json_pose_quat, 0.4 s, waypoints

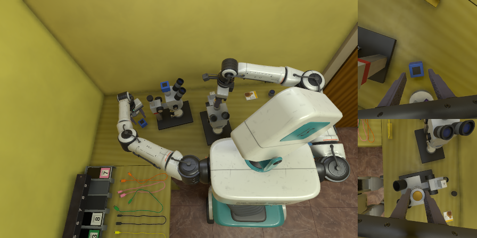R 418 117 333, 4 17 -98, 98 -18 1, 36. L 469 611 86, 0 0 -100, -63 77 0, 62. Base. Camera -135 156 1240, 45 15 -88, 2 -99 -16
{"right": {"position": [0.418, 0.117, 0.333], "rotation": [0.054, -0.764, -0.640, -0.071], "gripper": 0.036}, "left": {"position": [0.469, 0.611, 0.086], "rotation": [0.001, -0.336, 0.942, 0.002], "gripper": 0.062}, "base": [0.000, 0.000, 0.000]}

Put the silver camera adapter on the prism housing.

{"right": {"position": [0.418, 0.117, 0.322], "rotation": [0.054, -0.763, -0.639, -0.074], "gripper": 0.000}}
